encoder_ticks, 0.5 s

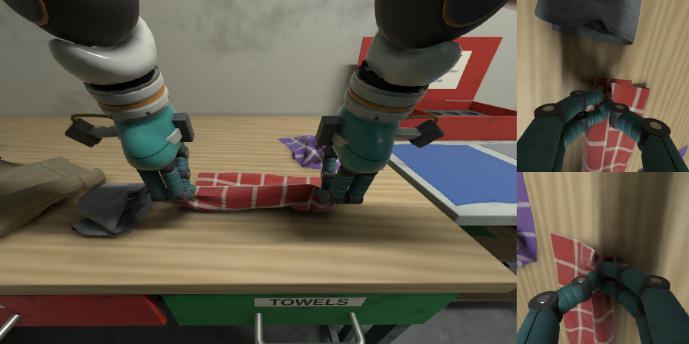R joints 82 52 -83 120 60 -77 -90, 430 -113 870, 31 1 -95, -95 -1 -31, 0, tips 0 -9 144, 12 5 145, -12 3 146. L joints 119 43 -127 119 -113 45 113, 435 121 873, 33 2 -94, 94 6 33, 0, tips 0 4 145, 12 -8 147, -12 -4 143. Torso joints 480. Base. Head 0 33. Camera 197 0 1055, 84 0 -54, 0 -100 0
2984,2641,1108,3412,2733,1173,1021,0,0,-9,144,12,5,145,-12,3,146,3404,2540,605,3406,761,2558,3332,0,0,4,145,12,-8,147,-12,-4,143,480,0,0,2048,2048,2423

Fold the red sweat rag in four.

2951,2636,1083,3483,2650,1149,1100,0,0,9,135,12,-8,139,-12,-12,138,3368,2524,600,3474,625,2604,3448,0,0,-15,133,12,10,138,-12,4,139,479,0,0,2048,2048,2423
